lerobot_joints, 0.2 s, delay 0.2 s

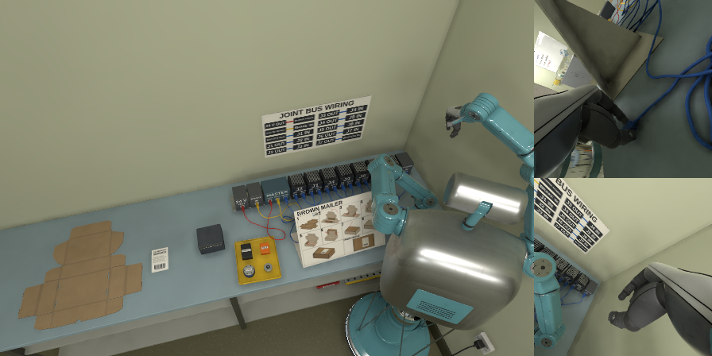R joints 154 -13 -86 48 109 -97 41, 373 108 609, 6 -15 -99, 92 39 0, 14, tips 15 26 124, 15 67 126, 6 43 74. L joints 88 16 -122 102 108 -82 -151, 272 123 17, -16 -15 -98, 67 -74 0, 4, tips 15 -32 125, 16 -59 126, 6 -44 74. Torso joints 352. Base. Camera -715 355 1492, 57 27 -78, 38 -93 -5
{"right_j1.pos": 154.1, "right_j2.pos": -12.6, "right_j3.pos": -85.7, "right_j4.pos": 48.4, "right_j5.pos": 109.4, "right_j6.pos": -97.3, "right_j7.pos": 40.7, "right_grip.pos": 15, "right_thumb_x.pos": 15.0, "right_thumb_y.pos": 26.1, "right_thumb_z.pos": 124.0, "right_index_x.pos": 14.8, "right_index_y.pos": 67.3, "right_index_z.pos": 125.6, "right_middle_x.pos": 6.5, "right_middle_y.pos": 43.3, "right_middle_z.pos": 74.4, "left_j1.pos": 88.1, "left_j2.pos": 16.2, "left_j3.pos": -121.6, "left_j4.pos": 102.3, "left_j5.pos": 107.7, "left_j6.pos": -82.1, "left_j7.pos": -151.2, "left_grip.pos": 4, "left_thumb_x.pos": 15.2, "left_thumb_y.pos": -32.4, "left_thumb_z.pos": 124.7, "left_index_x.pos": 16.0, "left_index_y.pos": -59.3, "left_index_z.pos": 125.8, "left_middle_x.pos": 6.3, "left_middle_y.pos": -44.0, "left_middle_z.pos": 74.1, "t1.pos": 352.5, "forward.pos": 0.0, "left.pos": 0.0, "turn_left.pos": 0.0}

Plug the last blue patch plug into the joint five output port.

{"right_j1.pos": 154.1, "right_j2.pos": -12.6, "right_j3.pos": -85.7, "right_j4.pos": 48.4, "right_j5.pos": 109.4, "right_j6.pos": -97.3, "right_j7.pos": 40.7, "right_grip.pos": 15, "right_thumb_x.pos": 15.0, "right_thumb_y.pos": 26.0, "right_thumb_z.pos": 123.7, "right_index_x.pos": 14.7, "right_index_y.pos": 67.0, "right_index_z.pos": 125.5, "right_middle_x.pos": 6.1, "right_middle_y.pos": 43.5, "right_middle_z.pos": 73.7, "left_j1.pos": 88.5, "left_j2.pos": 16.4, "left_j3.pos": -121.3, "left_j4.pos": 102.8, "left_j5.pos": 107.9, "left_j6.pos": -82.4, "left_j7.pos": -150.9, "left_grip.pos": 0, "left_thumb_x.pos": 17.2, "left_thumb_y.pos": -51.4, "left_thumb_z.pos": 117.7, "left_index_x.pos": 19.0, "left_index_y.pos": -41.3, "left_index_z.pos": 118.8, "left_middle_x.pos": 6.3, "left_middle_y.pos": -44.0, "left_middle_z.pos": 68.9, "t1.pos": 352.5, "forward.pos": 0.1, "left.pos": 0.2, "turn_left.pos": 0.0}
